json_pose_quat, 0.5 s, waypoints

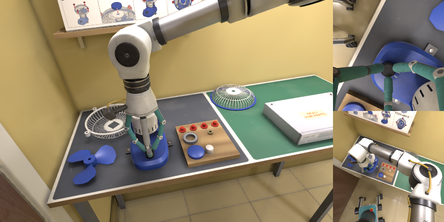R 540 -101 55, 0 0 -100, 89 -45 0, 17, tips 0 -15 199, 13 7 199, -13 7 198. Base. Camera 182 62 454, 69 -45 -57, -59 -80 -8
{"arm": {"position": [0.540, -0.101, 0.055], "rotation": [0.001, -0.851, -0.525, 0.000], "gripper": 0.017, "thumb": [0.000, -0.015, 0.199], "index": [0.013, 0.007, 0.199], "middle": [-0.013, 0.007, 0.198]}, "base": [0.000, 0.000, 0.000]}

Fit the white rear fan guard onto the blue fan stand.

{"arm": {"position": [0.540, -0.102, 0.062], "rotation": [-0.001, -0.851, -0.525, 0.001], "gripper": 0.034, "thumb": [0.000, -0.023, 0.199], "index": [0.020, 0.012, 0.200], "middle": [-0.020, 0.012, 0.199]}}
